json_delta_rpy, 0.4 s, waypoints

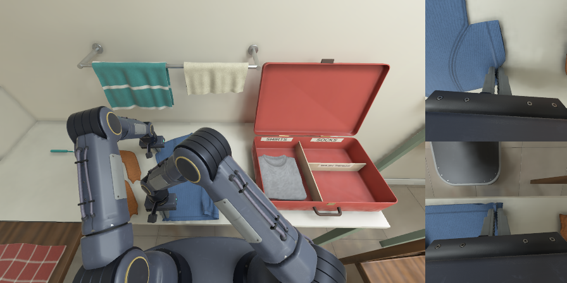R 287 196 16, -17 1 -99, -6 100 2, 5. L 626 295 16, 26 0 -97, -6 100 -2, 5. Base. Head 0 50. Camera 50 2 776, 64 0 -77, 0 -100 0

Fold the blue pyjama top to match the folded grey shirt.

{"right": {"position": {"x": -0.1, "y": -3.2, "z": -2.9}, "rotation": {"roll": -0.2, "pitch": 0.1, "yaw": 0.0}, "grip": 0.06}, "left": {"position": {"x": -0.6, "y": -3.3, "z": -3.0}, "rotation": {"roll": -0.2, "pitch": 0.1, "yaw": -0.1}, "grip": 0.06}, "base": {"forward": 0.1, "left": 0.0, "turn_left": 0.0}, "head": {"pan": -0.1, "tilt": -0.1}}
